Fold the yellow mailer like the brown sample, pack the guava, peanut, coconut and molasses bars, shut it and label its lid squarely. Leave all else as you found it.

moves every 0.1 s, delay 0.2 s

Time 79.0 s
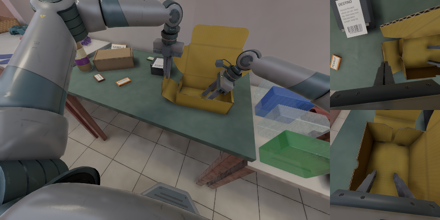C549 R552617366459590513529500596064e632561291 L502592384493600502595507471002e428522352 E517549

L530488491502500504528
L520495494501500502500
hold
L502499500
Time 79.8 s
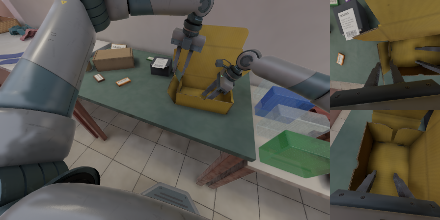C549 R552617366459590513529500596064e632561291 L516584379483598505594518472034e446516351 E517549

L472489508494500480493e436510501
L455499513491500471500e406527500
L447503514490500466500e396541495
L446508515490500467500e402548488
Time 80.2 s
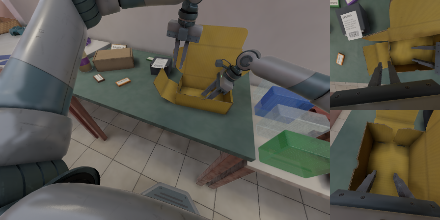C549 R551618366458590513529500596064e631562291 L512576380494600502596507471021e436514350 E517549

L448514515491500470500
L456517513492500475500
L464516511494500480500
L478510507496500488500
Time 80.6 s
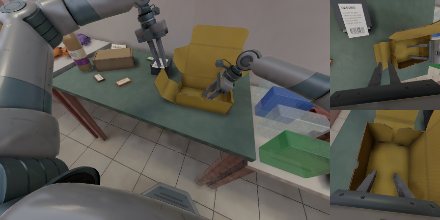C549 R552617366459590513529500596064e632561291 L494579386534593490589465473021e401530347 E517549

hold
L499501500
hold
hold
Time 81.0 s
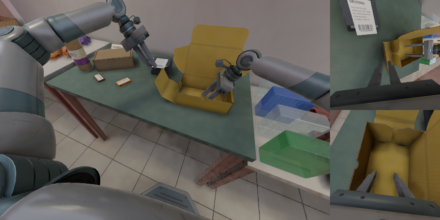C549 R552617366459590513529500596064e633561291 L484583389551585485581447475021e388540342 E517549

hold
hold
hold
L501501500
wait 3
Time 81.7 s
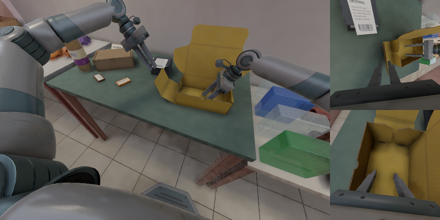C549 R552617366459590513529500596064e632561291 L484583388551585485581447475021e388540342 E517549

L495522501498500493500
L493543502496500487500e481535492
L502556499496500487500e485538494
L517551495e499527500
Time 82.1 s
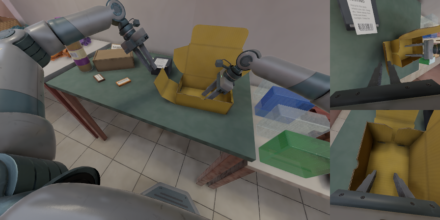C549 R552618366459590513529500596064e632562291 L483588389554582483579443476021e387542342 E517549

L526535492
L526517493500499500508
L524494493
L524481493500500500509
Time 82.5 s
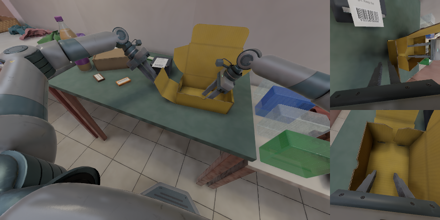C549 R552616366459590513529500596064e632561291 L489603387561577481573436478025e385552341 E517549

L529475491
L534477490500500500510
L538484489e521490511
L539490489500500500508e524491512
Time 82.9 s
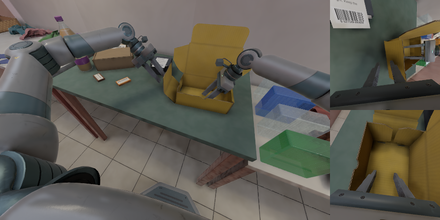C549 R552617366459590513529500596064e632561291 L497598385561577481573436478038e389550344 E517549

L539497489e525494512
L538504488500500500507e524500511
L534508490e523501510
L528511492500500499509
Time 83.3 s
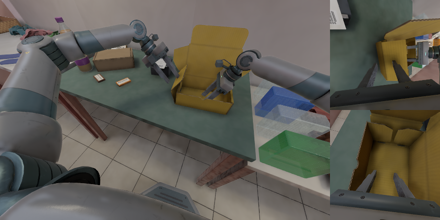C549 R552618366459590513529500596064e632562291 L512595380561577481574436478063e397548348 E517549

L521516494499500495500
L514521496497500490486
L507518497496500486500
L500512499495500484474
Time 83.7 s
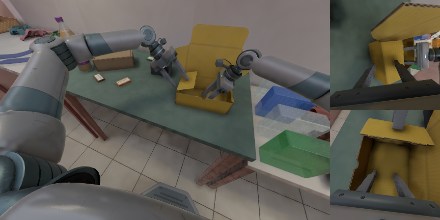C549 R552617366459590513529500596064e632561291 L521598377563576481572435478071e403549351 E517549

L496507501495500484500
L498505500496500485500
L499505500497500491500
hold
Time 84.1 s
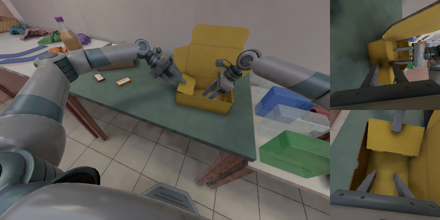C549 R552617366459590513529500596064e632561291 L522602377577560477557420483046e398561349 E517549

hold
hold
R494499500500500500489
R488480503500500500478
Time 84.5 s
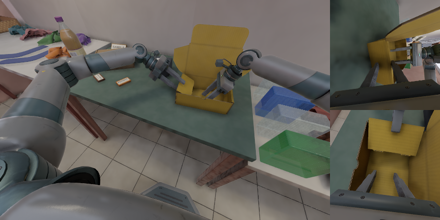C549 R552617366459590513529500596064e632561291 L521603377580555476553417484046e396566347 E517549

R479459508 L501501500500500499500
R474446511500501500505e479469519 Le501502500
R470457512e475473521 L499500498
R477477508
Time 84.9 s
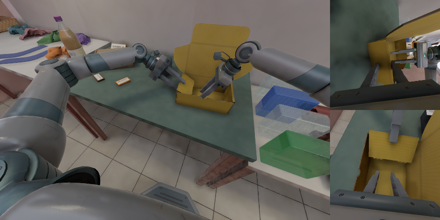C550 R547609367459590512529500596042e629558292 L522603376580554476552416484046e396566346 E517549

R489493504
hold
hold
R501499498500500500500 L501499499500500500500
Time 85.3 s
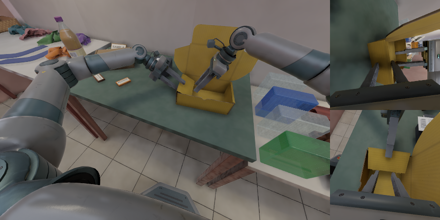C550 R540601370460591512530500596046e623551298 L522604376581554476551416484046e396566346 E517549

hold
hold
R500500499
L500500499
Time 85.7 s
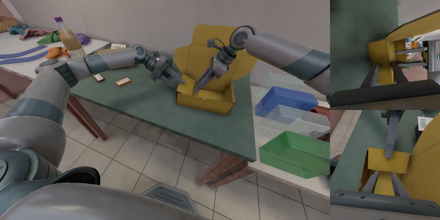C550 R540601370460591512530500596046e623551298 L522603376581553476551415485046e396566346 E517549

R498503500
R490512503 L499502498501500501500
R483521506501499500500 L499503497501500502500
R480527507
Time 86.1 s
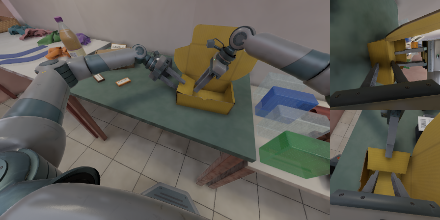C550 R539602370460591512530501596046e623551298 L522603376581553476551415485046e395566346 E517549

R480526505 L499502498
R481522505
R481515504
R484509503
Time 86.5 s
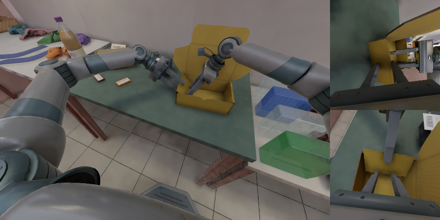C550 R532611373460591512529500596046e618556302 L521604376580555476553416484045e395566346 E517549

R487506503
R488506502
R488505502
R488504502e490500506
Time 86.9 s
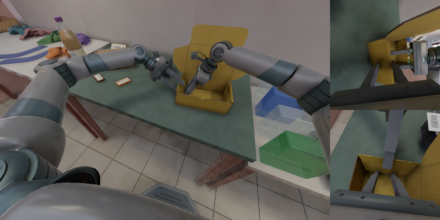C550 R527614374460591512529500596046e614559305 L521604376580555476553417484046e395566346 E517549

R488502502e490499506
R489500502 L503501498
R490498502 L503502498
R492498501 L503503497
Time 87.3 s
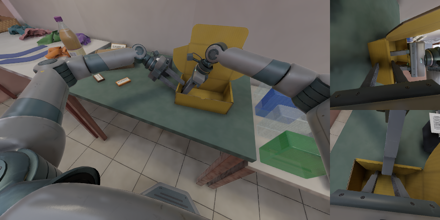C550 R524616375460591512529500596046e610559307 L521604376580556477553417484046e395565346 E517549

R494498500 L503504497
L504507496
L504510496
L504515495
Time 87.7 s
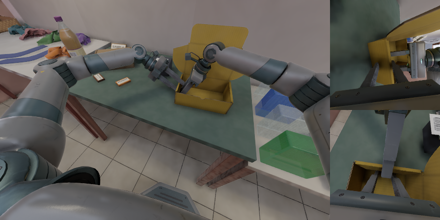C550 R522616376461591512529500596046e609558308 L520604376580555477553417484046e395566346 E517549

R497498500 L503519495499501500500
L502523495
R498499500 L501525495
L500526495
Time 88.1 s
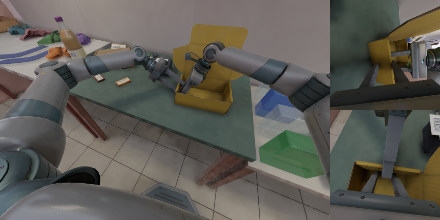C549 R522616376461591512529500596046e609558308 L520606377581554477552416484049e395567346 E517549

L500527495
hold
L500527495
hold
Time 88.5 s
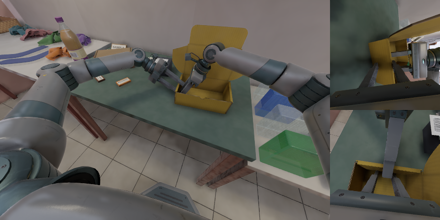C549 R522616377460591512529500596046e609559309 L520606378582552476550415484051e395570346 E517549

L500527495500501504505
hold
hold
hold
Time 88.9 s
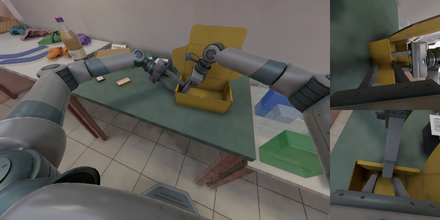C549 R522616377460591512529500596046e609559309 L520606378582551476549414485051e395570346 E517549

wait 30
R511491497 L502514495e505495503
R523482493 L504503496500501505510
R535469490 L504495496500501505506
R539460487 L503486498
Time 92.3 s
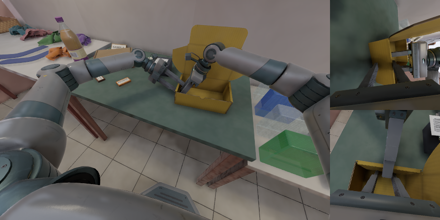C549 R522616377460591512529500596046e609558309 L521606378583551476549414484052e395570346 E517549

R543449484500501500500 L489476502501500501500
R547446480499505500500 L475474504
R553456472495515498500e535473470 L466469504501501501500
R559469464492527496500e539471462 L462466503502502503503
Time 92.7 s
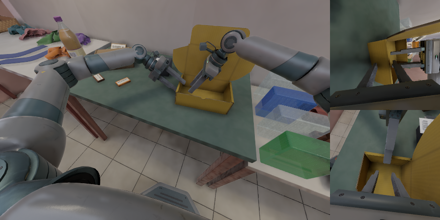C550 R534604372460591513529500596046e620552300 L521604376580555476553416484058e395565345 E517549

R562481456489537494500e525481475 L451472508507506510500e487473494
R564489451487543494503e537477455 L438485514511511517504e492470496
R564493449487545494500 L428494522514514522500e497469498
R564495448487546493500 L423500525515515524503e500472499
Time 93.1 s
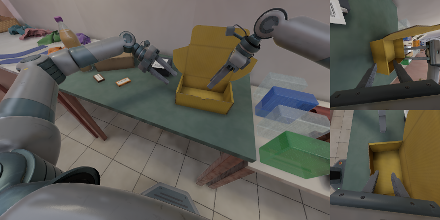C550 R556589360468593516556505583046e634542287 L506592379577559476556419480061e387559342 E517549

R563494447486546493500 L422501526515515525500e503473500
R562495447486546493500 L422501527515515525503
R560494449487545493500 L422499528516515525500
R555494452488542493500 L421498529516515526503
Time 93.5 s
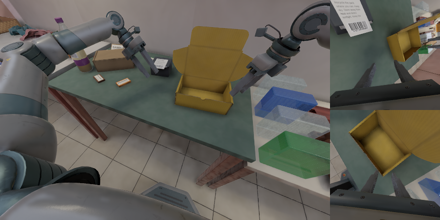C550 R579587342485598514592509538049e646534270 L479591388553582477569443456068e385549341 E517549

R546495459489535494500 L421499529516515526500e499482497
R536496468491527495500 L423502529515515525500e497486496
R522498481494516497500 L436515524513513521500e494496496
R509499491 L452529518510509516500e492507496
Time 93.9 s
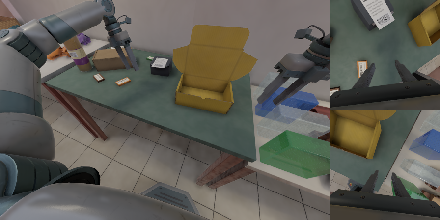C550 R599584324497600505599503485049e653531255 L450590399522597488571475434074e384541340 E517549

R502500497 L472537510506505510500e494513498
L487535504e497514500
R500500499500500500500 L497522501e500510501
L500510499e501505501
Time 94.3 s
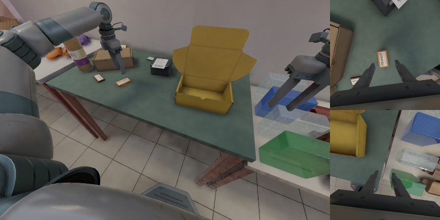C550 R605584320500600500596500471049e654531252 L431599406501600499565499424074e381542337 E517549

Le502500501
hold
hold
hold
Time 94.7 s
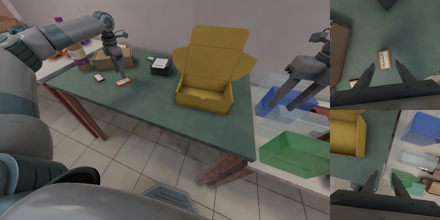C550 R605584320500600500596500471049e654531252 L431605406500600500565500424074e381544337 E517549

hold
hold
R501499498
R501499497 L500498498
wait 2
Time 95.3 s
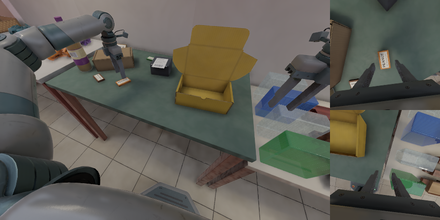C550 R605584320500600500596500471049e654530252 L431605406500600500565500424074e381544337 E517549

hold
L499517500
L499533500
L499540500
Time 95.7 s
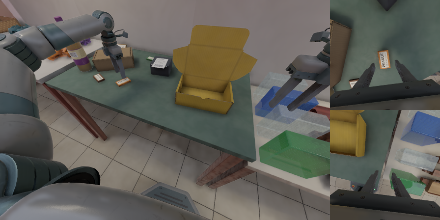C550 R605583319500600500596500471049e654531251 L431604406500600500565500424074e380544337 E517549

L500533500
L500519500
hold
L500501499
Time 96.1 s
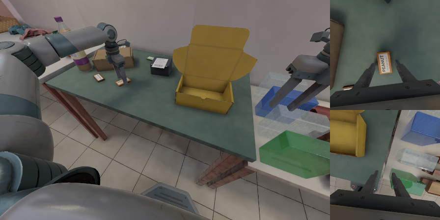C550 R605583319500600500596500471049e654531251 L431617406500600500565500424074e380549337 E517549

L500499499500500500497
hold
L500499499500500500497
hold
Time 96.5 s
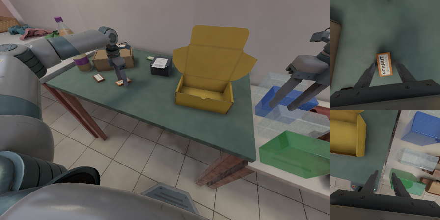C550 R605583319500600500596500471049e654531251 L430619407500600500565500424071e380550338 E517549

L500499499501500500497
hold
L500498499500500500497
hold
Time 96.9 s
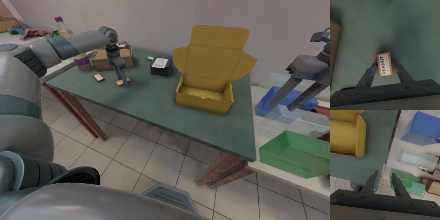C550 R605583319500600500596500471049e654531251 L430619407500600500565501424065e380550337 E517549

L501499499500500500497
hold
L500499498500500500497
hold
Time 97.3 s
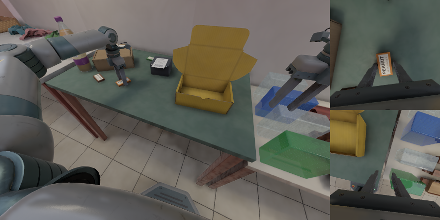C550 R605583319500600500596500471049e654531251 L430619407500600500565500424059e380550337 E517549

L500499499500500500497
hold
L500499499500500500497
hold
